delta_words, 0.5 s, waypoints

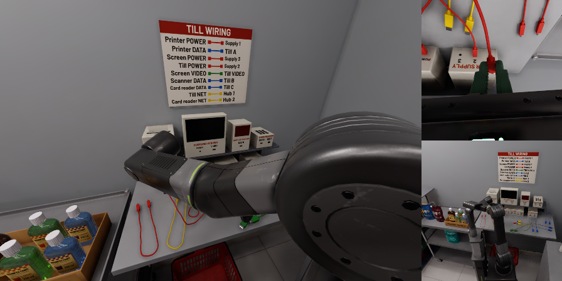R -182 367 441, -23 86 45, -89 0 -47, 11. Base. Head 60 24. Camera 1426, 0 41 91, 100 0 0

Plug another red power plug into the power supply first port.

R left 29 down 89 away 55 cw 11 close 11 B500500500 E499500
